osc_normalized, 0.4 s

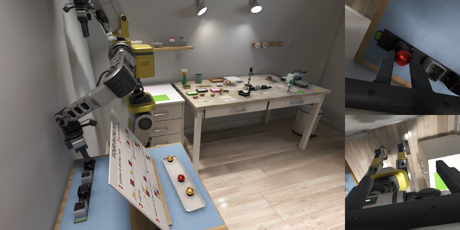R 228 -170 1310, 0 0 -100, 0 -100 0, 110. L 262 393 845, -15 -4 -99, -31 95 0, 27. Base. Camera 80 1128 1372, -25 -86 -44, -96 28 -1

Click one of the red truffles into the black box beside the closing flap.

[0.000, 0.000, 0.000, 0.000, 0.000, 0.000, -1.00, 0.001, -0.003, -0.092, -0.008, 0.014, 0.000, 0.53, 0.000, 0.000, 0.000]
